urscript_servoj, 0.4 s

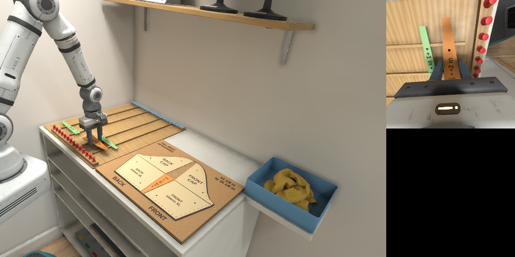R joints 9 27 132 0 21 98, 440 -63 49, 0 0 -100, -95 30 0, 36. Torso joints 516. Base. Camera -355 -787 665, 85 28 -45, 36 -93 10
servoj([0.1650, 0.4730, 2.3008, -0.0015, 0.3641, 1.7114])
rq_move(170)
set_torso([0.516])
set_base([0.000, 0.000, 0.0000])

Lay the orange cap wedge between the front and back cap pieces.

servoj([0.3346, 0.4374, 2.2286, 0.0042, 0.4738, 1.2425])
rq_move(203)
